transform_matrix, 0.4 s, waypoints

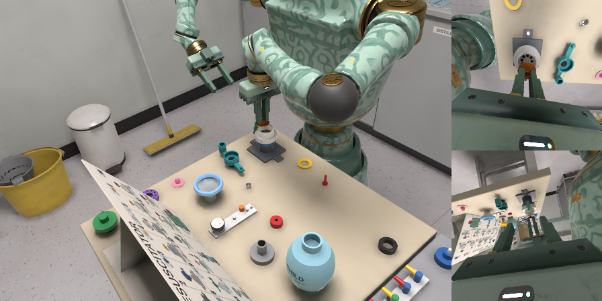R 334 -153 145, 0 84 -54, -100 0 1, 54. L 332 34 113, 1 0 -100, 99 -16 1, 11. Base. Camera 881 707 712, -41 -66 -63, -80 59 -10
right matrix: -0.006 -1.000 -0.001 0.334 -0.538 0.003 0.843 -0.153 -0.843 0.005 -0.538 0.145; gripper: 0.054
left matrix: 0.163 0.987 0.009 0.332 0.987 -0.163 0.000 0.034 0.001 0.009 -1.000 0.113; gripper: 0.011
base: 0.000 0.000 0.000

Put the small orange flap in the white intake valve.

right matrix: -0.006 -1.000 0.000 0.334 -0.538 0.003 0.843 -0.154 -0.843 0.005 -0.538 0.145
left matrix: 0.163 0.987 -0.003 0.329 0.987 -0.163 0.001 0.035 0.000 -0.003 -1.000 0.112; gripper: 0.009
